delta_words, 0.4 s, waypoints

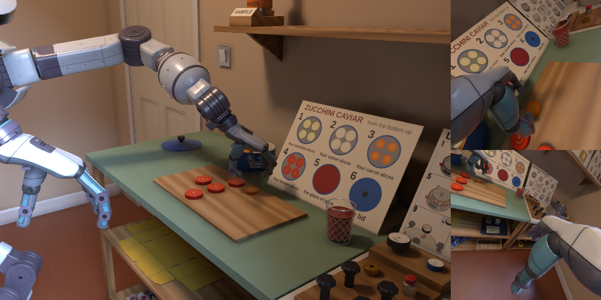R -300 357 685, 0 100 0, 100 0 9, 119, tips 21 -14 152, 30 130 154, 6 130 155. L 79 478 1182, 2 100 0, -100 2 6, 34, tips 23 -21 139, 23 -96 140, 9 -54 92. Base. Camera 543, 0 32 95, 100 0 0

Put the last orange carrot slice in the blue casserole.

R right 0 L right 1 down 49 near 5 cw 1t500500500i500500500m500500500 B500500500
